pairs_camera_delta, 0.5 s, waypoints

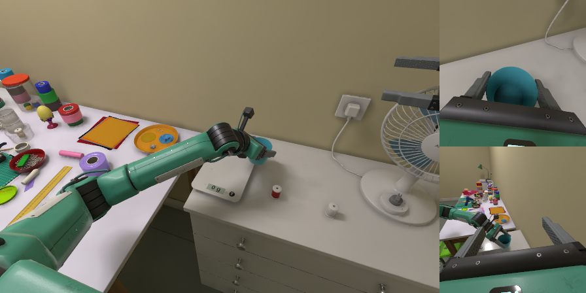R 362 -141 474, -79 -29 54, 55 -70 45, 110. L 143 -1 777, 65 8 76, 61 54 -58, 82. Camera 624, 0 -74 -68

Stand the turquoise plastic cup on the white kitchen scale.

R: position x=+0 y=+0 z=+0 rotation rx=+0.0 ry=+0.1 rz=+0.0 | L: position x=-96 y=+13 z=-1 rotation rx=-0.6 ry=-4.3 rz=-4.0 grip=-2
